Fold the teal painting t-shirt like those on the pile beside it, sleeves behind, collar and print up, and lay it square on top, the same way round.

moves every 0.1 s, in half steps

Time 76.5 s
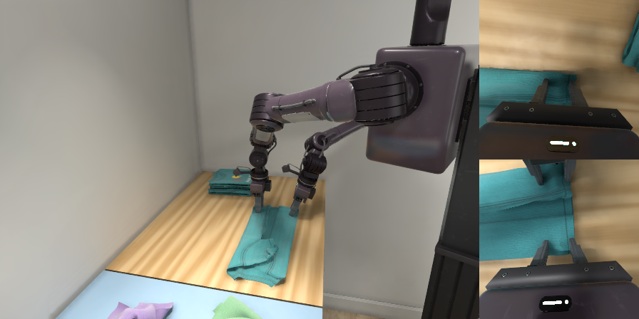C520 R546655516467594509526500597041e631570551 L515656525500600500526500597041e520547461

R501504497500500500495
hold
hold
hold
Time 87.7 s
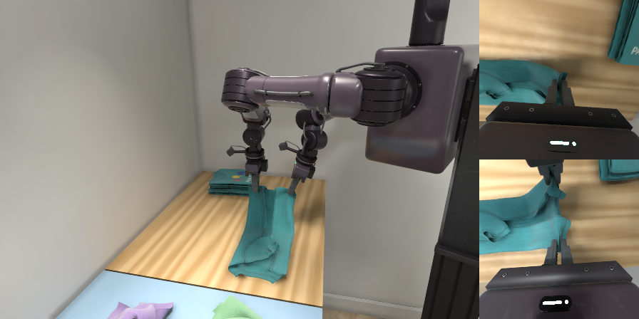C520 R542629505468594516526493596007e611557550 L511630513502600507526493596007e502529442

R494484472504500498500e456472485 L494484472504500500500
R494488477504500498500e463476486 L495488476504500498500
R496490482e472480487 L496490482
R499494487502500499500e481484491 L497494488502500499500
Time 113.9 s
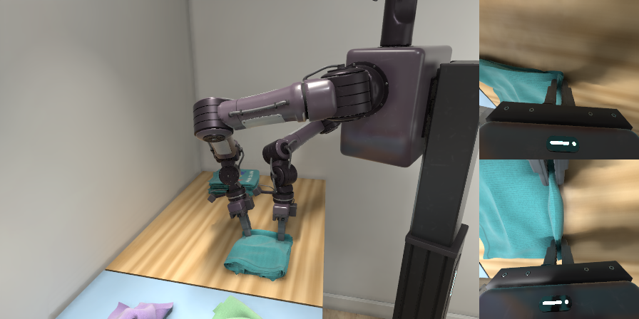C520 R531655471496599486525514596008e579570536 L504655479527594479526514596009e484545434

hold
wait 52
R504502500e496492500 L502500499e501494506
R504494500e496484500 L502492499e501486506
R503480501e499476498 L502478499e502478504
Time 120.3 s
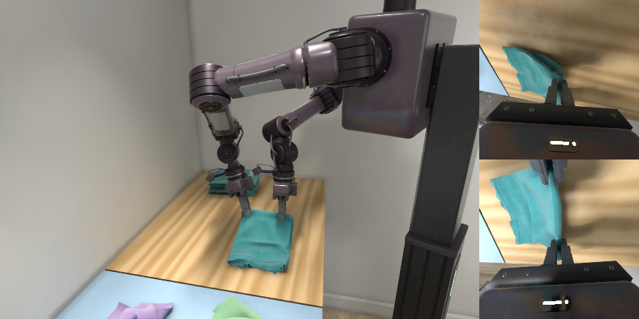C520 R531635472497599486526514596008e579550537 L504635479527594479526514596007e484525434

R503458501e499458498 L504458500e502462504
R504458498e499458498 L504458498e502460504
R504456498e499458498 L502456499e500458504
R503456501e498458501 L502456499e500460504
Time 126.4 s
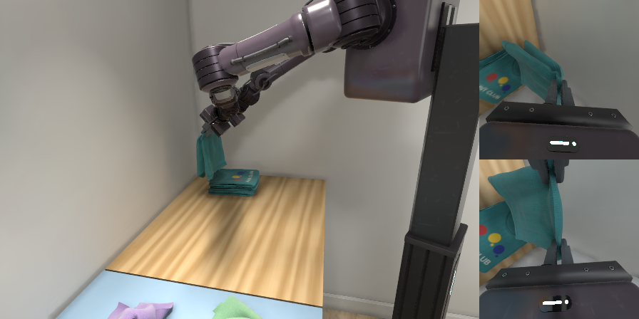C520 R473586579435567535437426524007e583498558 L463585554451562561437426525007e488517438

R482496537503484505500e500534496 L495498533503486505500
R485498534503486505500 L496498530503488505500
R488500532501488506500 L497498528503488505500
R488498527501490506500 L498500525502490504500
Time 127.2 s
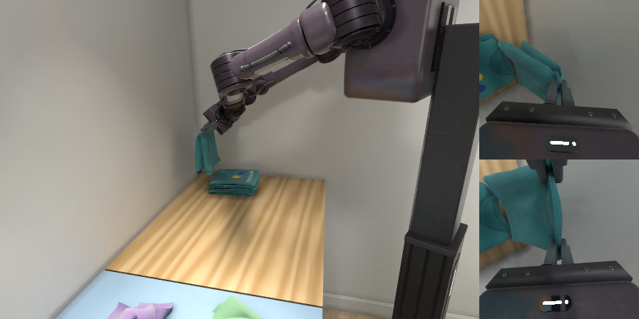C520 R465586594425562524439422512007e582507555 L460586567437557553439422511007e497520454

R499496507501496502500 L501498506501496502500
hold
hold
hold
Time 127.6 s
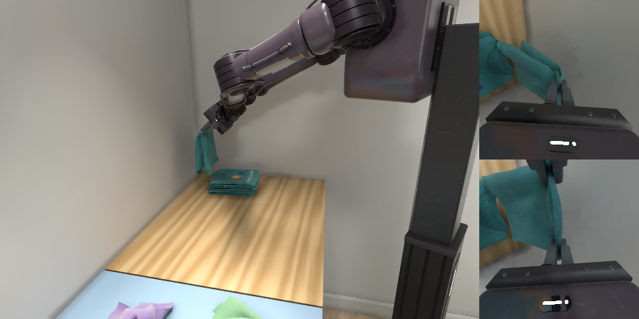C520 R464586595424561522439421510007e581508554 L460586569436557552439421510007e498520456

hold
hold
hold
R507496497
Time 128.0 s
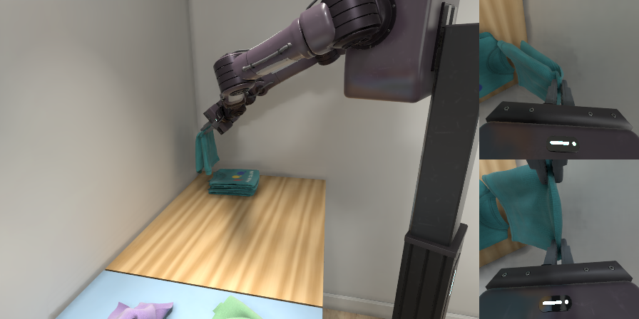C520 R465586595424561523439421511007e581508554 L460586568436557552439421510007e498520456

L502496495
hold
hold
R505496496 L501498497
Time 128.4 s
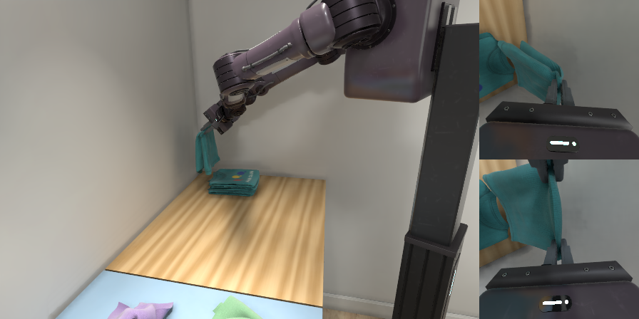C520 R465586595424561523439421511007e581508554 L460586568436557552439421510007e498520456

hold
hold
hold
hold
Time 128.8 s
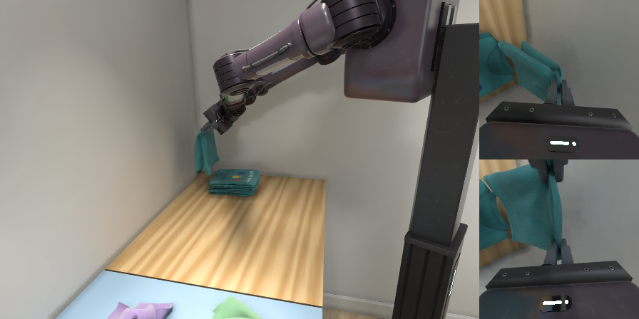C520 R465586595424561523439421511007e582508554 L460586568436557552439421510007e498520456

hold
hold
hold
hold
hold
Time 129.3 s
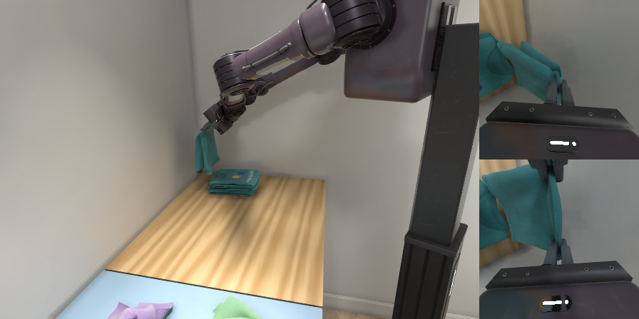C520 R465586595424561523439421511007e582508554 L460586568436557552439421510007e498520456

hold
hold
hold
R505500496 L501500497501500502500
R503504497501500502500 L501506497
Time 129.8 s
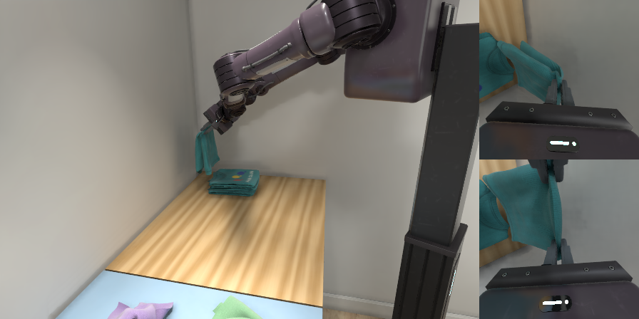C520 R465586595424561523439421511007e581508554 L460586568435556552439421510007e498520456

R503512497502500504500 L501512497502500504500
R504516498503500505500 L501516497503500505500
R505520497503500505500 L501522497500500504500
R507524497501500506500 L503526497500500504500
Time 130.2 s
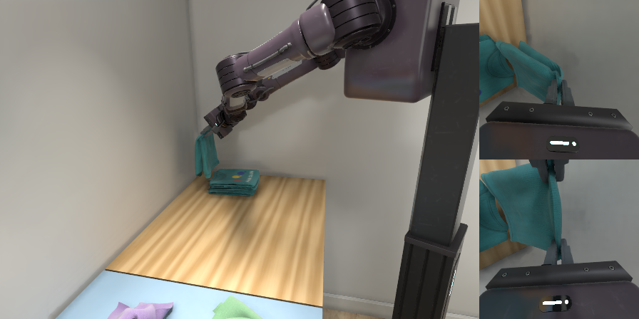C520 R464591595422559523442419510007e581513552 L460591568434554552442419510007e500522457

R509524496 L507526497
R513522494 L511524495
R522518494501500497500 L519520493
R532514492500500496500 L525516493500500496500
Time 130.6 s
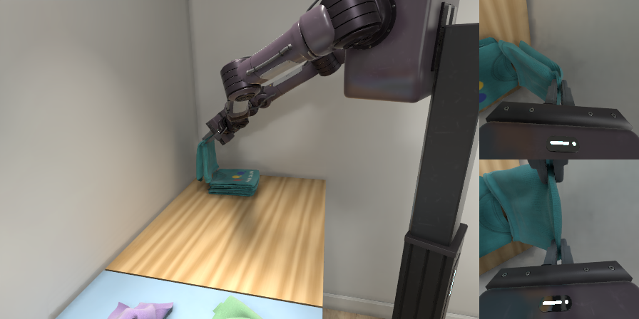C520 R466596595422558523443418510007e581517550 L461596568433553552442419510007e502525458

R534508493499500494500 L530512493499500494500
R533506491499500494500 L530508493499500494500
R533504491499500494500 L532506492499500494500
R533506491499500494500 L531506490499500494500
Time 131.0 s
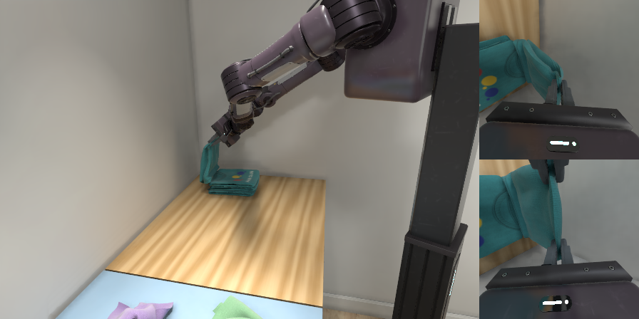C520 R472599594424561523439421511007e586513556 L467599567436557552439421510007e502526457

R532506492499500494500 L532506492499500494500
R532508494501500493500 L530506493499500494500
R531508495501500493500 L530508493499500494500e506502508
R530508493499500494500 L529510491499500494500
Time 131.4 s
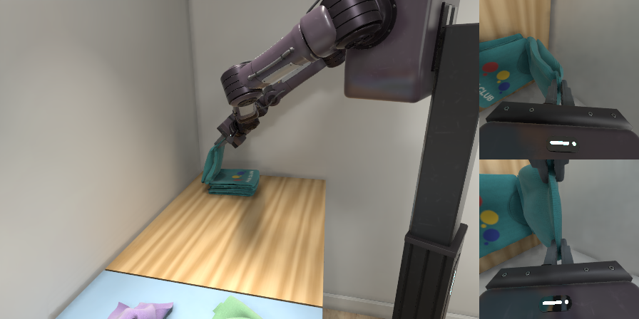C520 R480601593428566523435425511007e590511560 L475601566439561551435425511007e502527456

R530510493499498494500 L528510494499498494500
R530512493499498494500 L527512492499498494500
R530512493499500494500 L530512493499500494500
R528512494499500494500 L528512494499500494500
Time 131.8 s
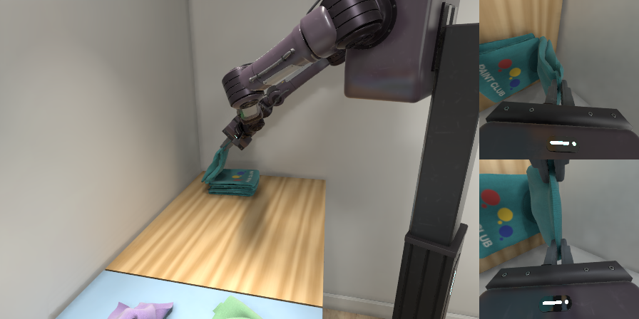C520 R486604592431569522431428511007e593509563 L481604565442564550431428511007e503529456

R527512492500500496500 L527512492499500494500
R528512494500500496500e513516505 L525514493
R523512494498500496500e510518502 L522512494501500497500
R520510495498500496500e506514499 L520508495500500496500
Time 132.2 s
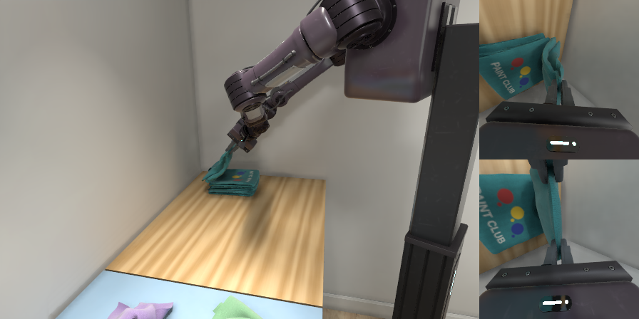C520 R491608591434572521429431512007e597510565 L486608564444566550429431512007e505531456

R514506496 L513506494
R509504496 L508504494
L505502496
R503498497 L503498497
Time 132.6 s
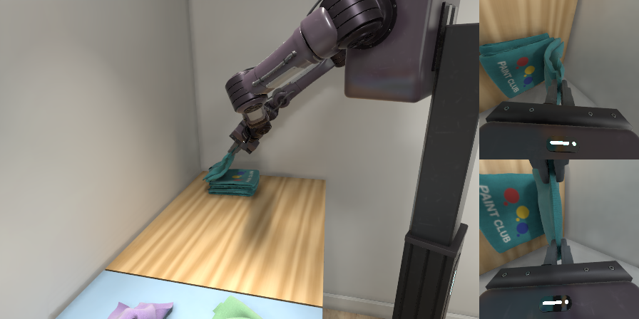C520 R493609591434572521428431512007e598511565 L488609564445567550428432512007e505532456

hold
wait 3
R499498498
L498498496
hold
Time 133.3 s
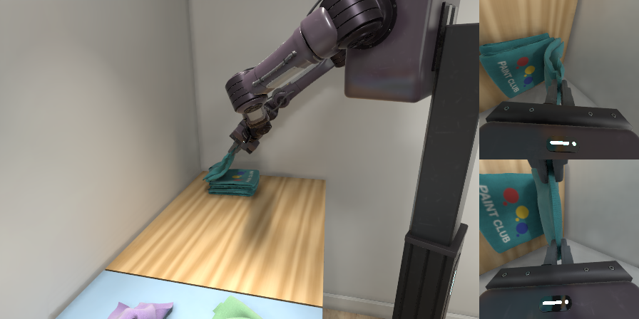C520 R493609591434572521428431512007e598511565 L488609564445567550428432512007e505532456

hold
R501496497
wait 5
R505500496501500497500 L505500496
R509504496 L509502496499500498500
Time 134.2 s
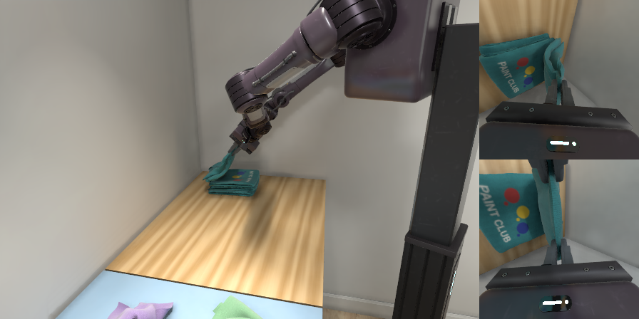C520 R493609591435573521428432512007e598511565 L488609563445567550428432512007e505532456

R511508495 L513506494
R515510495499500498500 L513510494501500497500
R520514495 L517516494
R522518494501500497500 L522518494499500498500
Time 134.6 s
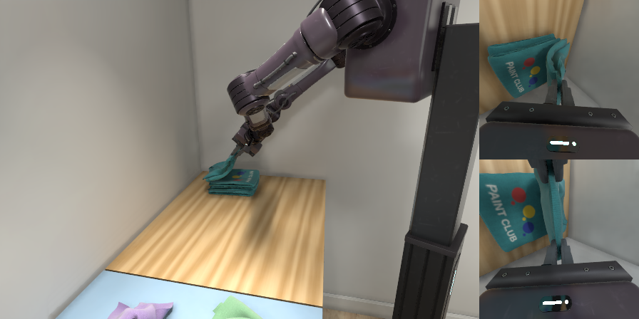C520 R496612590436574521427433513007e599512565 L491612563446568550427433512007e506533456

R523522494500500496500 L523520494498500496500
R523522494500500496500 L525522493500500496500
R525524493500500496500 L525524493
R525524493 L523526494501500497500
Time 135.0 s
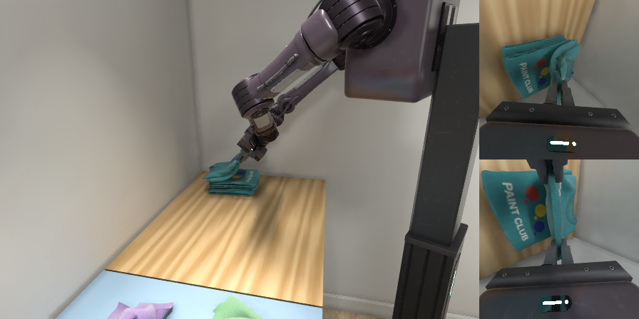C520 R501617589438576521425435513007e601514566 L496617562448569550425435512007e509536457

R524526495499500498500 L523526492500500496500
R523526494500498496500 L523526494
R523526494 L522526494499500498500
R522526494501500497500 L521526493498500496500
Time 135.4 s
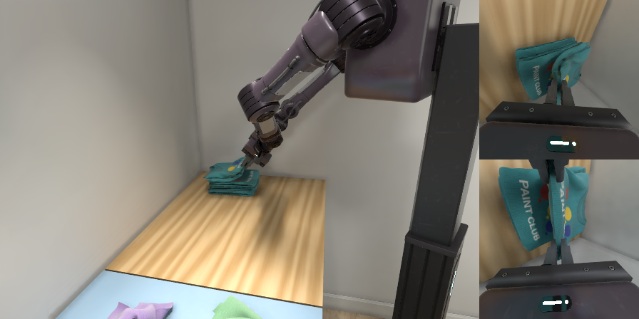C520 R507625588440577520423437513007e603517565 L502625561450571549423437513007e513539458

R522528494499500498500 L521526493
R519528493498500496500 L518528492501500497500
R519528493 L519530493501500497500
R517526494501500497500e501528488 L519528493
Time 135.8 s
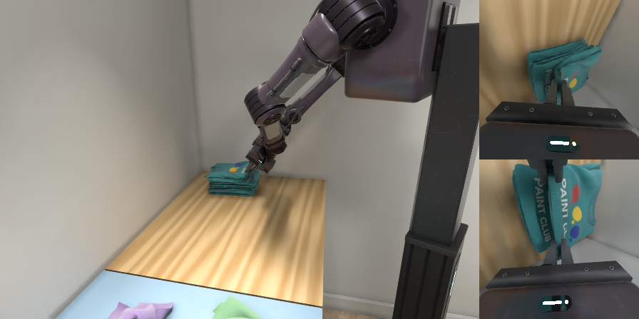C520 R511632588441578519422438513007e603521564 L506631561451572549422438513007e517541459

R518526496e501526488 L516526492499500498500
R515524495501500497500 L515524495
R511520495 L511520495501500497500
R509516496 L508516494
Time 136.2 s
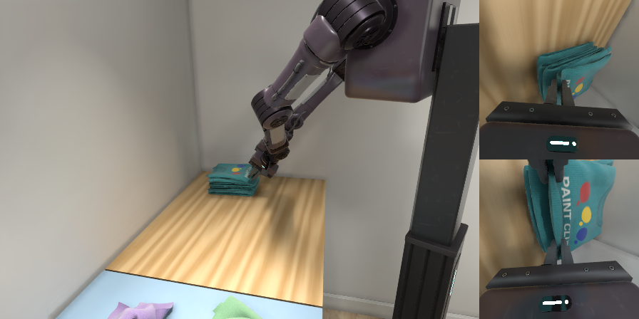C520 R514637587442579520421439513007e604525562 L509637560452573549421440513007e522543460

R507512497 L506512495
R505508497499500498500 L505508496
L502504495499500498500
L502504495
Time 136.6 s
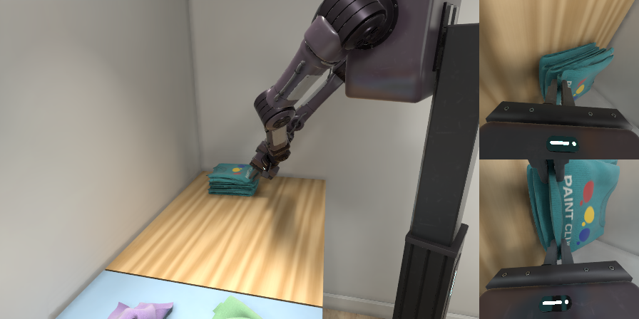C520 R514638587442579519421440513008e604526562 L509638560452573549421440513008e524544461

hold
hold
hold
L500502496
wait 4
R502498495 L501500493
R501496493 L500498491
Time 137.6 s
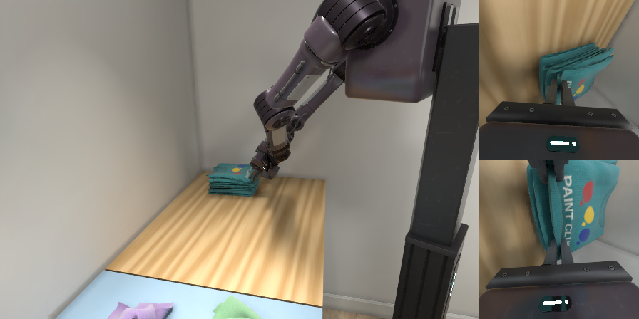C520 R514638587442579519421440513008e604526562 L509638560452573549421440513008e523544461

R500496491 L500496491
R500494491500500500507 L500496491499500498506
L500496491
R503494497502500499513 L501496493499500498513
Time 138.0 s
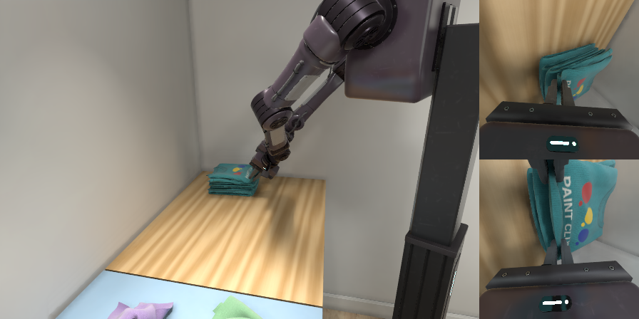C520 R514638586442579520422439513007e604525562 L509637559452573549421440513007e522544460

R501494497 L500496496
R501494497500500500518 L500494496500500500516
R499492498 L499492498
R501492497 L499492498
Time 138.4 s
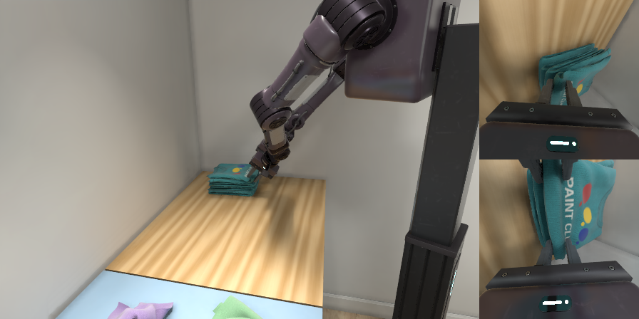C520 R514637586442579520421440513025e605525563 L509637559452573549421440513025e521544459

R503494497 L504494498
R507496497 L507496497
R511498495499500498500 L513498494499500498500e503496507
R515498493500500496500 L515500493500500496500
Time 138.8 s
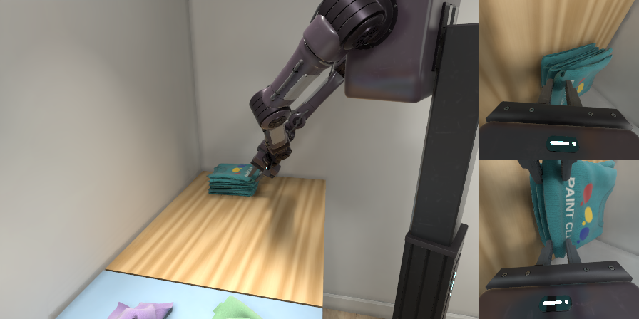C520 R515636586443580519421440514025e606524564 L511636559453574549421441513025e521543459

R517498494500500496500 L517498494500500496500
R520500495500500496500 L519500493498500496500
R523500494499500494500 L522498494500500496500
R523498494 L523498494500500496500
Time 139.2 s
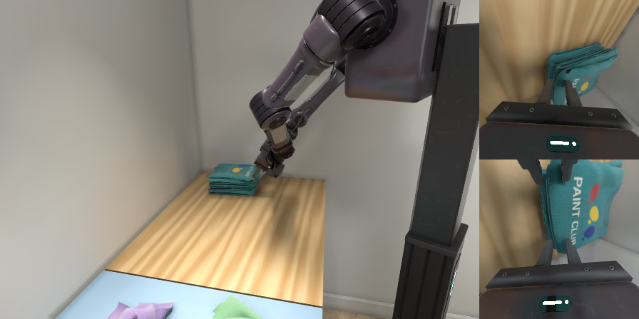C520 R520637585446582519419444514025e608522565 L516637558456576548418444513025e521544459

R522496494499500494500 L521496493499500494500
R520492495498500490505 L519494493498500490505
R515486495499500487500 L515488493499500487500
R513480494497500484515 L513480494497500484515
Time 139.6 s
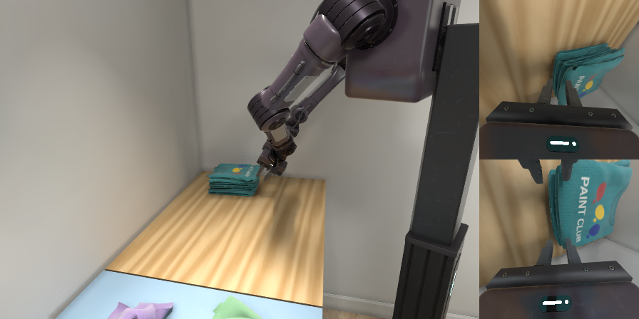C520 R524635585452586518415449514025e609519567 L519635557461579547415449514025e519544457

R508468494498500481500 L508470494496500482500
R503460492498500481525 L503462492498500481525
R496454491496500482500 L498454490499500483500
R493454490497500484500e468468497 L493454490497500484500
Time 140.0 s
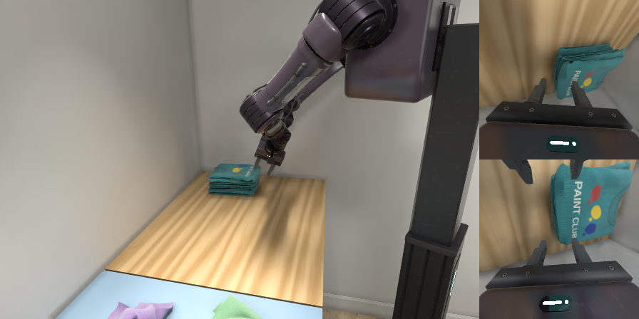C520 R524626583465592516409463516050e606513568 L520626556473585545408463515050e514544452

R497470493499500489500 L493470494498500490500
R500490496
L502498499
hold
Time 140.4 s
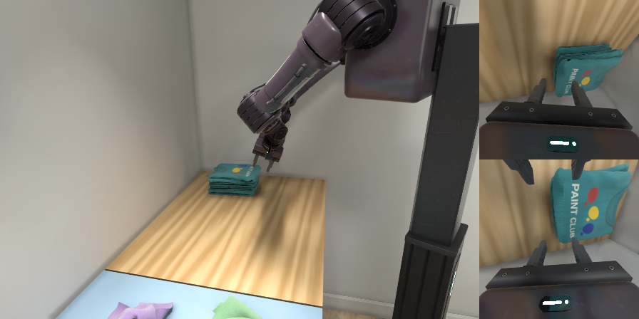C520 R524624583468594516407466516050e604509568 L519624556476586545407466516050e513544450

hold
hold
R498498496
hold
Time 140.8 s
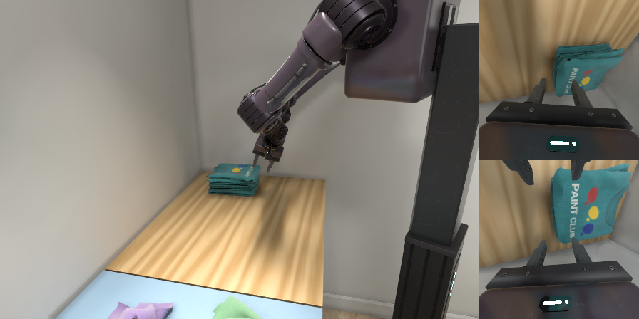C520 R524624583468594516407466516050e604509568 L519624556476586545407466516050e513544450

hold
hold
R500494496500500500540 L499494494500500500540
R497488493500500500540 L498488492497500499540
R494480492500500500540 L497482488496500500540
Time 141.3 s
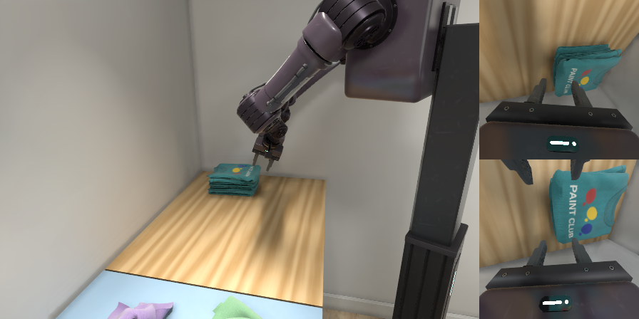C520 R523623583468593515407466516050e604509568 L519623555476587544407466516050e513544450

R492476488497502499540 L497476484496500500540
R491472484497502499540 L494470477494498501540e489494496
R487466482499500498540 L491468471491498500540
R485464478497502499534 L489466467491500500527
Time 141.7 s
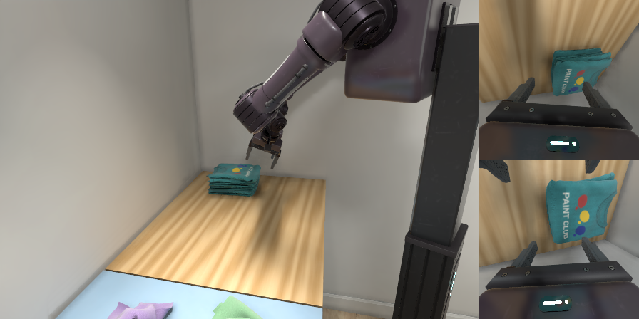C520 R521617580469594514407467517090e603506569 L517617551475589539407467517097e510543448

R486466474497502497500 L489468461491500500500
R485468472 L489468457489498501500
R483468468497500499500 L485470454488498499500
R482470466497502499500 L483472448488500499500
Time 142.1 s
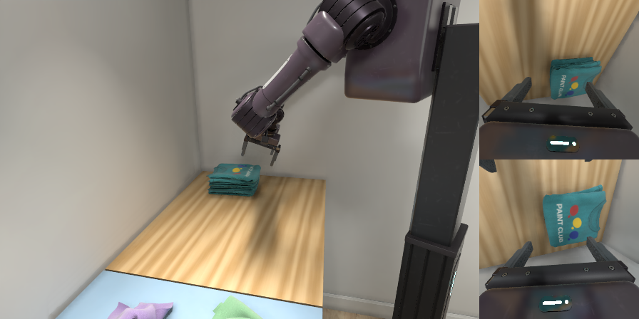C520 R517609574470595512407468519110e602503569 L514609541476592531407469519110e509545444

R481474465497502497500 L483474444489500501500
R482476462 L483476439489498501500
R482478460497502499500 L481478436489498501500e494502483
R480478456497502499500 L480480432489500501500e489498481
